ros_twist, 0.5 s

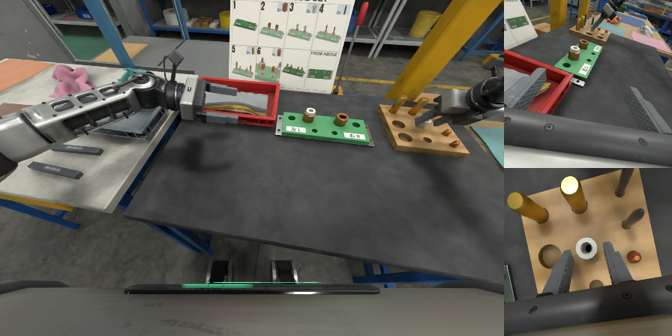R 518 -532 873, 46 -9 -88, -17 -98 0, 42. L 504 51 938, 7 -98 -21, -100 -7 0, 110. Base. Head 0 55. Camera 112 0 1204, 57 0 -82, 0 -100 0

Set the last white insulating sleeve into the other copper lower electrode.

right_twist: {linear: {x: 0.000, y: 0.000, z: 0.000}, angular: {x: 0.00, y: 0.00, z: 0.00}}
right_gripper: {position: 0.031}
left_twist: {linear: {x: 0.000, y: 0.000, z: 0.000}, angular: {x: 0.00, y: 0.00, z: 0.00}}
left_gripper: {position: 0.110}
cmd_vel: {linear: {x: 0.000, y: 0.000}, angular: {z: 0.000}}
head: {pan: 0.00, tilt: 0.00}
